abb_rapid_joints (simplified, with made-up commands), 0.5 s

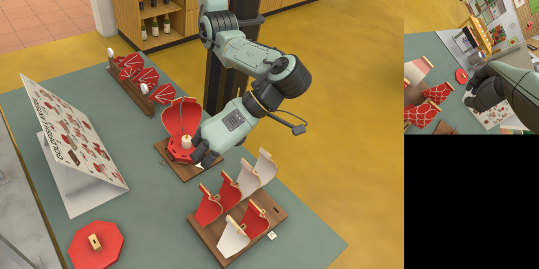R joints -89 35 73 -47 -106 51, 234 588 1047, 16 -31 -94, 95 31 6, 15, tips 19 39 149, 31 73 150, 8 74 150, -13 49 79. Torso joints 787. Base. Camera 440 966 1584, -29 -62 -73, -93 37 6
MoveAbsJ [-89.5,35.4,72.5,-46.6,-105.7,50.7], v10, fine, tool0;
g_MoveTo 15.3;
Set_thumb [19.5,38.9,148.6];
Set_index [30.8,72.8,149.8];
Set_middle [8.2,73.7,150.4];
Set_ring [-13.4,48.7,79.4];
Set_torso [787.0];
Set_base [0.0,0.0,0.0];

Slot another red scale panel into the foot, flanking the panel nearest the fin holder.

MoveAbsJ [-87.8,42.8,52.3,-44.5,-97.5,61.3], v200, fine, tool0;
Set_thumb [19.0,38.1,148.6];
Set_middle [8.2,73.8,150.4];
Set_ring [-13.4,48.8,79.1];
